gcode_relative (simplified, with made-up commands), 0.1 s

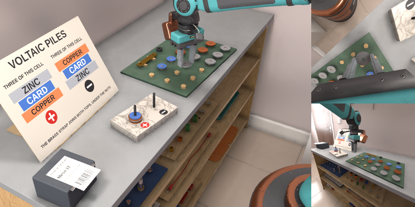R 611 178 110, 0 -1 -100, 14 99 -1, 40. Camera -182 1039 775, 60 -54 -59, -67 -75 1

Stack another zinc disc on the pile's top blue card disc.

G91 G1 X-5.2 Y25.8 Z-0.4 A0.0 B0.0 C0.0 S0.4
